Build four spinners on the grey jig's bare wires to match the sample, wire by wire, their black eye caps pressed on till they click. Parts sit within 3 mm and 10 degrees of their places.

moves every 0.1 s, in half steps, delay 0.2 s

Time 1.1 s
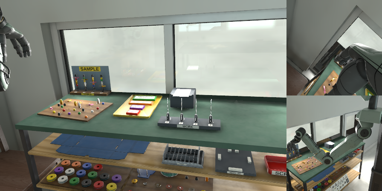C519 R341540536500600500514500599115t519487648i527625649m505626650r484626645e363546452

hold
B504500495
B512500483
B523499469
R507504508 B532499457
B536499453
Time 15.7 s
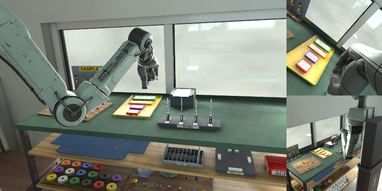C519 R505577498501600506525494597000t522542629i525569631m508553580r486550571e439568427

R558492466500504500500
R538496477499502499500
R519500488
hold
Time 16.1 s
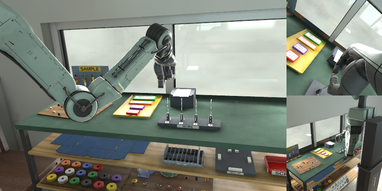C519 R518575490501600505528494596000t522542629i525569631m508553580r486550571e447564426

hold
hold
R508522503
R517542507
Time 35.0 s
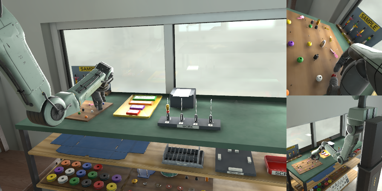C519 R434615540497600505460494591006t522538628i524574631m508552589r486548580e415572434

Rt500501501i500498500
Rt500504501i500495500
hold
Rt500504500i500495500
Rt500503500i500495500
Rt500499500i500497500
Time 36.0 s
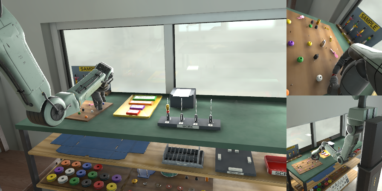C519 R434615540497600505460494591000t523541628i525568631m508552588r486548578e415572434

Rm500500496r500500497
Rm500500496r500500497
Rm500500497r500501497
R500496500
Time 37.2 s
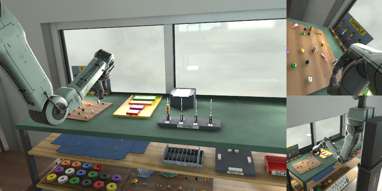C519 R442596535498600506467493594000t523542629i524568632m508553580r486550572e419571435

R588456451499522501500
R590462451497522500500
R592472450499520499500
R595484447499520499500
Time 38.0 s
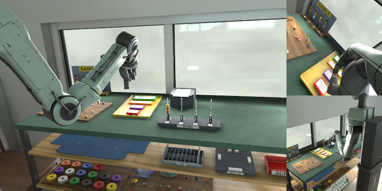C519 R484581511499600506502494600000t523542629i524568632m508553580r486550572e432569430

R595500447499522499500
R595500447499522499500
R592502450499520499500
R586502452500518497500t499503499i501495497
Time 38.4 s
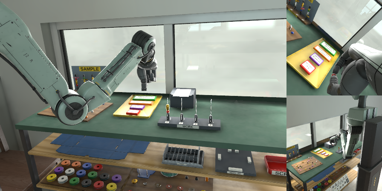C519 R503581501500600506516494598000t523542629i524568632m508553580r486550572e440567427

R564504464500512497500
R541504477499506499500
R519504488
Rt500502499i501497498
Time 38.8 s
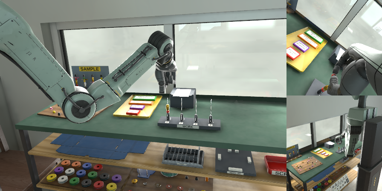C519 R520582491501600506527494596000t522541629i524568631m508553580r486550572e446565425

R500500500m500500501
Rr500500501
R500502500t500503499
R500510500
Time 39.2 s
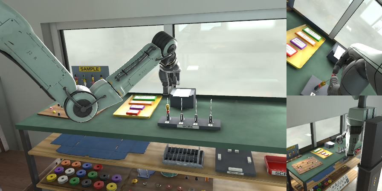C519 R521582491501600505527494596000t522541629i525568631m508553581r486550572e446564425

R500520503
R499520501
R500514500
R500512500
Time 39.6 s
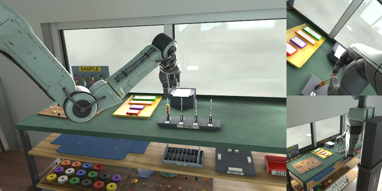C519 R521585491501600505527495596000t522541629i525568631m508553581r486550573e445565425

R500514500
R500528500
R500540500
R500530500
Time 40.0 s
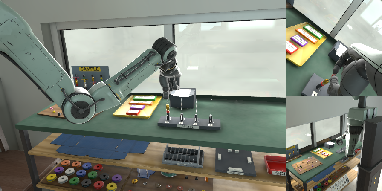C519 R521589491502600505527494596000t522541629i525568631m508553581r486550573e444566424

R500512500t501502499m500500501
Rt500501500i500499500m500500501
Rt500499500i500501500m500500499
Rm500500499
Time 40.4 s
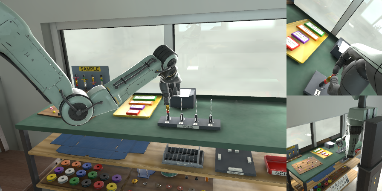C519 R521594491501600505527495596000t522541629i525568631m508553582r486550573e443566424

Rt500498500i500501500
Rt500498500i500503500m500500501r500500501
Rt500497500i499506500m500499505r500499504
Rt500498500m500499506r500499505
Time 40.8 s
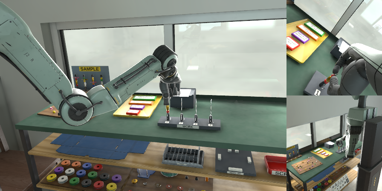C519 R521594491502600505527494596003t522539629i525569631m508553581r486550573e443567424

Rt501500500m500500506r500499505
hold
Rm500500502
Ri500499499r500500501
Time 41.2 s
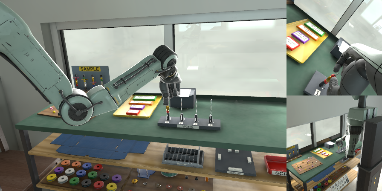C519 R521594491502600505527494596006t522538629i524575631m508552588r486549578e443567424

hold
Rm500500501
hold
R500498500
R500482500
R497464500
R491452505
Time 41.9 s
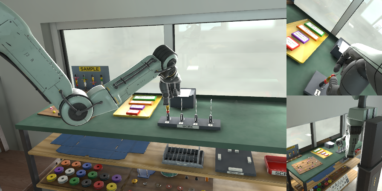C519 R521592491502600505527494596005t523539629i524574630m508552590r486549579e443566424

R481450512
R456468529500496500500
R431492546500494500500
R416508556500494500500
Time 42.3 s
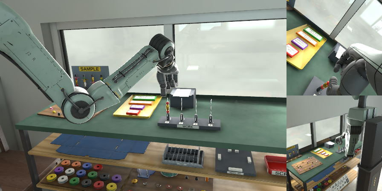C519 R516583494502600506526494596005t523539629i524574630m508552590r486549579e443566426

R412514558501492501500
R409518557501492501500
R412518558500494500500
R412518558500492500500
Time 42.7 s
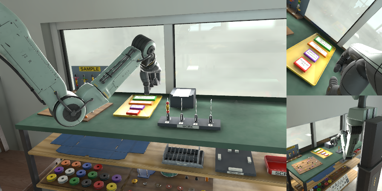C519 R497586507502600506521494598005t523539629i524574630m508552590r486549579e433570428

R412518558501492501500
R411518556501492501500
R411518556501492501500
R412518558501494501500
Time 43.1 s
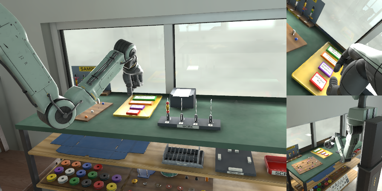C519 R477590520501600505516494599005t523539629i524574630m508552590r486549579e424572429

R412516558500494500500
R412518558500492500500
R412518558501492501500
R411516556501492501500
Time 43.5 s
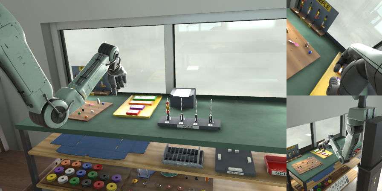C519 R457594533501600505510495599005t523539629i524574630m508552590r486549579e417573432

R412516558501492501500
R412518558503494500500
R412518558503494500500
R416520554501492501500
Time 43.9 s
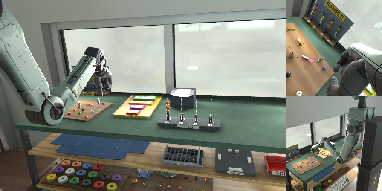C519 R437598546501600505505495600005t523539629i524574630m508552590r486549579e412572437

R425524548501494501500
R450530534
R476532516501498501500
R493520504
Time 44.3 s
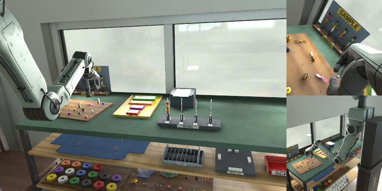C519 R421603556500600505501495600005t523539629i524574630m508552590r486549579e408570442

R500506500
R501500499501500499500
hold
hold
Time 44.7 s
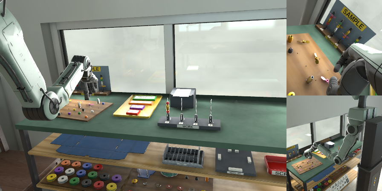C519 R420606557500600506500494600005t523539629i524574630m508552590r486549579e408571441

R500522500
R497544500499500501500
R497542500
R500526500
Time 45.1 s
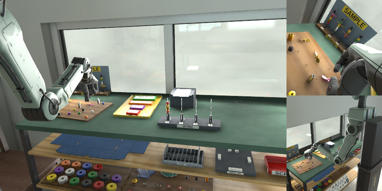C519 R419611557500600505500495600005t523539629i524574630m508552590r486549579e408571441

R501514499
R500508500
hold
R500500500
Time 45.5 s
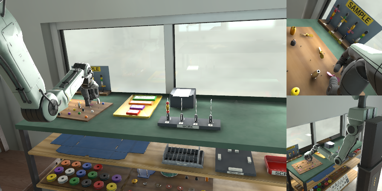C519 R419615557500600505500495600005t523539629i524574630m508552590r486549579e408571440

Rt500501499i500499500
Rt499505499i500495500
hold
Rt500504500i501495500
Rt500502500i500495500
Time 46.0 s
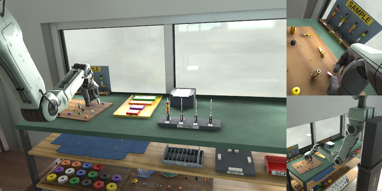C519 R419615557500600505500495600000t522542628i524570630m508552590r486549579e408571440

Rt500502500i500495500
Rt500503500i500495500
Rt500499500i500499500
Rt501502498i501498498m500500498r500500498
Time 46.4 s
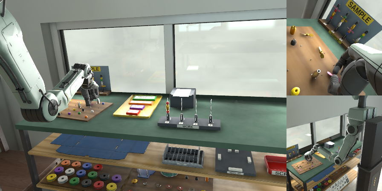C519 R419615557500600505500495600000t522544629i525566631m508552590r486549579e408571440

Rm500499496r500500496
Rt501504499i501497499
Rm500500496r500500497
Rm500500496r500500497
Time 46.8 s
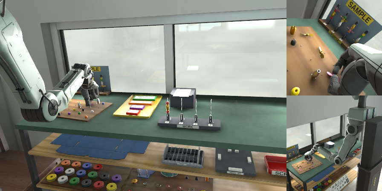C519 R419615557500600505500495600000t522544628i525566631m508552586r486549576e408571440

Rm500500496r500501497
Ri500496498m500500497r500501497
R500498500
R500484500m500501498
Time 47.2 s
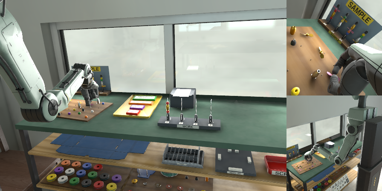C519 R419615557500600505500495600000t522544629i525566631m508552581r486550572e408571440

R501464499
R509446495
R521436487500502500500
R547442471500504500500
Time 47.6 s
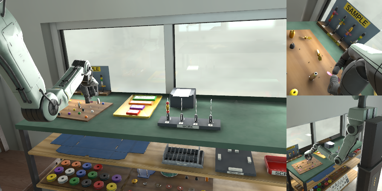C519 R420608556500600505500495600000t522544629i525565631m508553580r486550572e408571440

R570456456500506500500
R582468448499506501500
R587476444499506501500
R588482442497506500500
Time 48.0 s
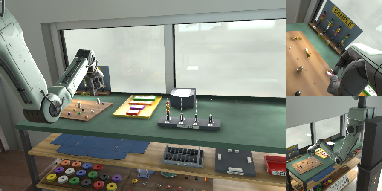C519 R436596546500600506505494600000t522544629i525565631m508553580r486550572e412572437

R588482442499508499500
R588480445499508499500
R587480444499508501500
R588480442499508501500
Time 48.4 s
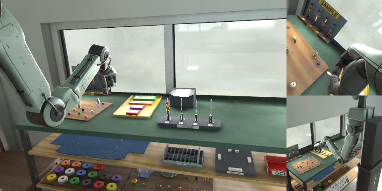C519 R453593535500600506510494599000t522544629i525565631m508553580r486550572e416573433

R589480444499506499500
R588480445499506499500
R587480444499508499500
R587480444499508499500
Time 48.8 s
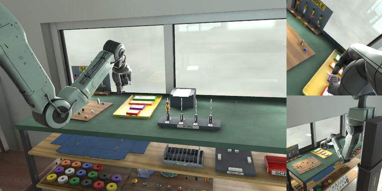C519 R475587521500600506516494599000t522544629i525565631m508553580r486550572e423572430

R587480444497506500500
R588480445497506500500
R588482445500508500500
R587488444500508500500
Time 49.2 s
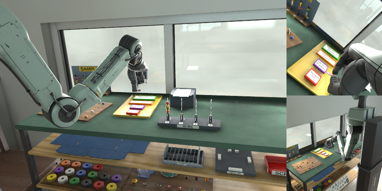C519 R493583509500600505520495598000t522544629i525565631m508553580r486550572e432570429

R585492442499508499500
R584494446499508499500
R578500452499506499500
R559504464
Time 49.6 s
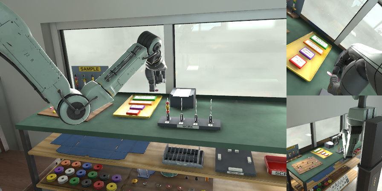C519 R512581497501600506526494596000t522544629i525565631m508553580r486550572e442566427

R538506477499502499500
R518504487
hold
hold
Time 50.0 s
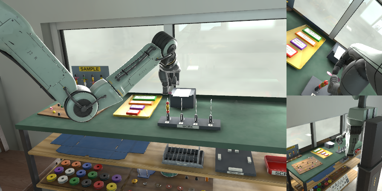C519 R521582491501600505528495596000t522544629i525565631m508553580r486550572e447564425

hold
R500512503500496500500
R500522503500490500500
R500522500
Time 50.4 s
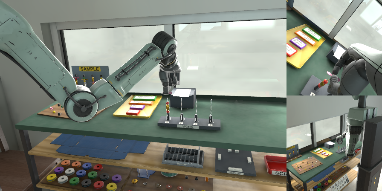C519 R521583491501600505527495596000t522544629i525565631m508553580r486550572e447564425

R500514500
R499512499
R499512499
R500518500
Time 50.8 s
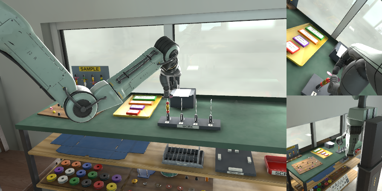C519 R521587491501600505523495597000t522544629i525565631m508553580r486550572e446565425

R500522500
R499516501
R500508500t500503498i501498499
R500502500t500501500i500499500
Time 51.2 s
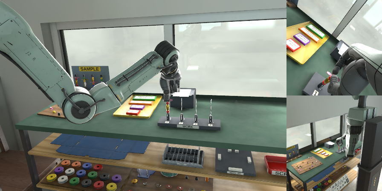C519 R521591491501600505524495597000t522544629i525565631m508553580r486550572e445565424

Rt500499500i500501500
hold
Rt500498500i500502500
Rt500497500i499504500m500500502r500500502
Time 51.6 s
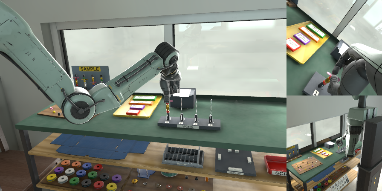C519 R521592491501600505524495597000t522543629i525566631m508553580r486550572e445565424

Rt500495500i499507500m500500506r500499505
Ri499507499m500500507r500499506
Rt500498499m500500503r500499505
Rm499500503r500500503
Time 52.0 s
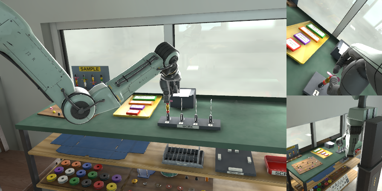C519 R521592491501600505524495597005t522539629i524573631m508553585r486549576e445565424

Rm499500503r500500502
hold
Rm500500502
Ri500499500
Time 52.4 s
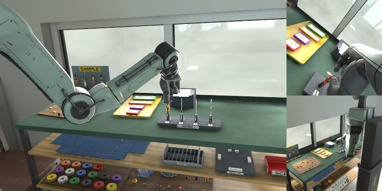C519 R521592491501600505524495597006t522538628i524575630m508552589r486549579e445565424

hold
R500498500
R500482500
R496466501
R486462505
R470466514500504500500
R445482525500508500500
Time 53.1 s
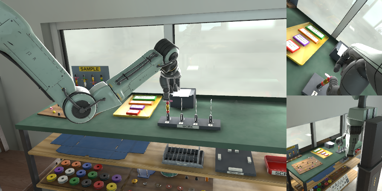C519 R520585491501600505524495597006t522538628i524574630m508552589r486549579e446565425

R422500533499508501500
R410510538500510500500
R409516539500512500500
R409518539501512501500
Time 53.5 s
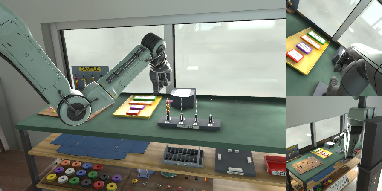C519 R504584498502600505530495595006t522538628i524574630m508552589r486549579e434570425

R410518540501510501500
R410518540500510500500
R409518539500512500500
R409518539501512501500
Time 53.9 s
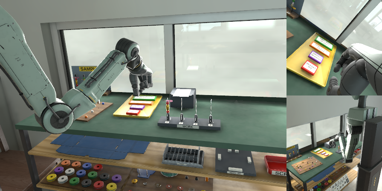C519 R484588507502600505539495592006t522538628i524574630m508552589r486549579e420574423

R409518539501510501500
R410518538500510500500
R410518538500510500500
R409518539501512501500
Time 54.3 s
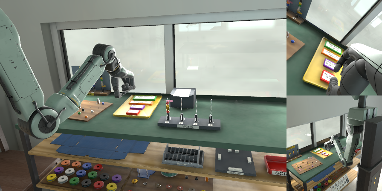C519 R466592515503600505546495588006t522538628i524574630m508552589r486549579e410576420

R410516540501512501500
R409516539500510500500
R409518539500510500500
R410518540500510503500
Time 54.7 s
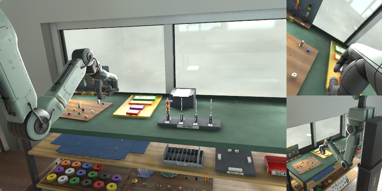C519 R446595524503600505554494584006t522538628i524574630m508552589r486549579e405576420

R411518539500510503500
R414522536501510501500
R426526531500510500500
R451530520500506500500
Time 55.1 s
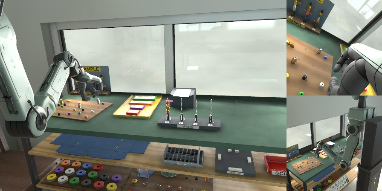C519 R425600533503600504561495579006t522538628i524574630m508552589r486549579e402576424

R477530510
R494520503
R500506500
hold
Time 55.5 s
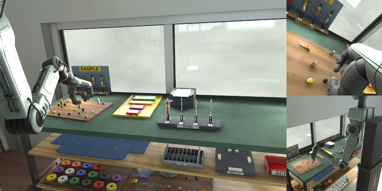C519 R416606536504600504564494576006t522538628i524574630m508552589r486549579e400576426

hold
R499518501
R499538501500500503500
R499536501
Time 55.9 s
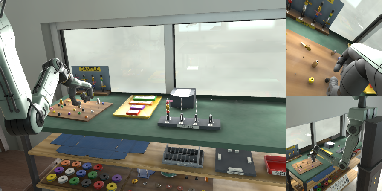C519 R416607537504600504564494576006t522538628i524574630m508552589r486549579e400576425

R500526500
R499516499
R499508499
hold
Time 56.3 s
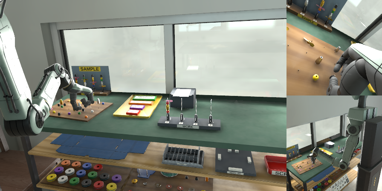C519 R416614537503600504564495576006t522538628i524574630m508552589r486549579e400576424

hold
Rt500501500i500498500
Rt500504500i501495500
R500500500
Rt500504500i501495500
